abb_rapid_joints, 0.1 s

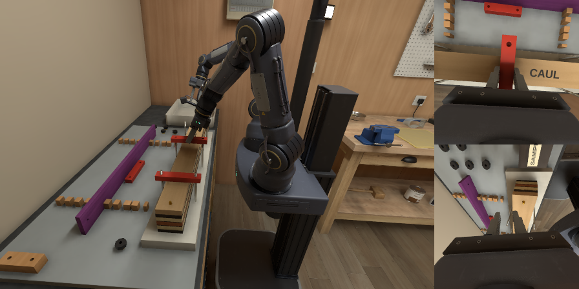R joints 28 9 -5 96 13 66 48, 418 -378 250, 24 40 -89, -97 0 -26, 27. L joints -40 26 5 119 -53 43 83, 386 -1 196, 41 0 -91, 0 -100 0, 30. Torso joints 586. Base. Camera 255 778 590, 2 -88 -47, -100 -4 4
T_ROB_R: MoveAbsJ [28.0,9.4,-4.6,95.8,12.6,65.5,47.9], vmax, fine, tool0;
T_ROB_R: g_MoveTo 26.7;
T_ROB_L: MoveAbsJ [-40.3,26.3,5.4,119.1,-52.8,43.4,82.9], vmax, fine, tool0;
T_ROB_L: g_MoveTo 29.5;
Set_torso [586.5];
Set_base [0.0,0.0,0.0];

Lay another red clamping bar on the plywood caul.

T_ROB_L: MoveAbsJ [-40.4,26.3,5.3,119.2,-52.9,43.3,82.9], vmax, fine, tool0;
T_ROB_L: g_MoveTo 0.0;
Set_base [0.0,0.1,0.0];
